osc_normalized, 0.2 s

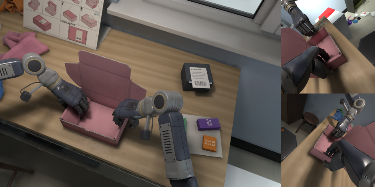R 456 -87 85, 1 2 -100, -5 100 2, 24, tips 15 28 124, 21 67 125, 4 67 125, -12 66 122, -28 69 110. L 447 133 37, 0 -1 -100, -5 100 -1, 36, tips 15 -24 124, 21 -73 125, 4 -79 125, -12 -73 122, -28 -75 109. Base. Camera 122 -223 807, 55 16 -82, 38 -92 8

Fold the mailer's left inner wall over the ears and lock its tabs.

[0.000, 0.000, 0.000, 0.000, 0.000, 0.000, 0.29, 0.000, 0.000, 0.000, 0.000, 0.000, 0.000, 0.000, 0.000, 0.000, 0.000, 0.000, 0.000, 0.000, 0.000, 0.000, -0.002, 0.010, -0.041, 0.023, -0.002, 0.000, 0.36, 0.000, 0.000, 0.000, 0.000, 0.000, 0.000, 0.000, 0.000, 0.000, 0.000, 0.000, 0.000, 0.000, 0.000, 0.000, 0.000, 0.000, 0.000]
